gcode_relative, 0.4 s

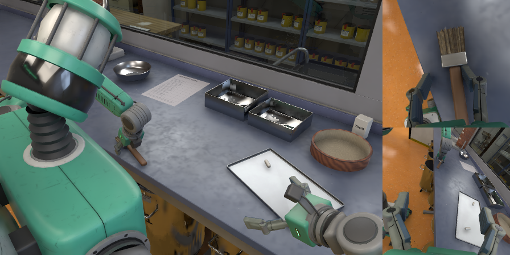R 364 -237 235, 16 91 -37, 97 -7 25, 116. L 374 392 17, 4 51 -86, 100 -7 0, 58. Base. Camera -76 -504 736, 54 64 -54, 76 -65 -1

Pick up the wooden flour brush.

T1 G91 G1 X-0.1 Y0.0 Z0.0
T2 G91 G1 X9.9 Y-18.5 Z-1.9 A0.1 B0.1 C-3.5 S58.4
